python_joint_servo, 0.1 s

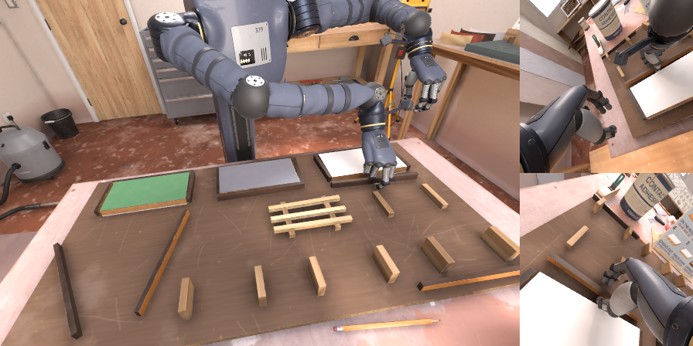R joints 72 -13 -93 64 41 -89 101, 545 145 33, -6 2 -100, 94 -34 -7, 28, tips 15 26 124, 24 69 125, 7 70 125, -10 41 61, -22 40 56. L joints 116 90 -120 122 76 -51 21, 461 361 164, 0 -1 -100, -96 28 0, 31, tips 15 -24 124, 24 -70 125, 6 -70 125, -10 -40 66, -21 -39 60. Torso joints 633. Base. Camera 850 -361 482, -70 34 -63, 48 88 -6
right.servo_j([1.254, -0.220, -1.629, 1.115, 0.713, -1.549, 1.754])
right.gripper.move(0.028)
right.move_thumb(0.015, 0.026, 0.124)
right.move_index(0.024, 0.069, 0.125)
right.move_middle(0.007, 0.070, 0.125)
right.move_ring(-0.010, 0.041, 0.061)
right.move_little(-0.022, 0.040, 0.056)
left.servo_j([2.028, 1.565, -2.096, 2.132, 1.321, -0.891, 0.370])
left.gripper.move(0.031)
left.move_thumb(0.015, -0.024, 0.124)
left.move_index(0.024, -0.070, 0.125)
left.move_middle(0.006, -0.070, 0.125)
left.move_ring(-0.010, -0.040, 0.066)
left.move_little(-0.021, -0.039, 0.060)
torso.move(0.633)
base.move(0.000, 0.000, 0.000)

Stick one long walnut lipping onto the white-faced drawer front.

right.servo_j([1.254, -0.221, -1.625, 1.106, 0.718, -1.545, 1.746])
right.gripper.move(0.031)
right.move_thumb(0.015, 0.023, 0.124)
right.move_index(0.024, 0.069, 0.126)
right.move_ring(-0.010, 0.041, 0.063)
right.move_little(-0.021, 0.040, 0.057)
left.gripper.move(0.032)
left.move_thumb(0.015, -0.024, 0.125)
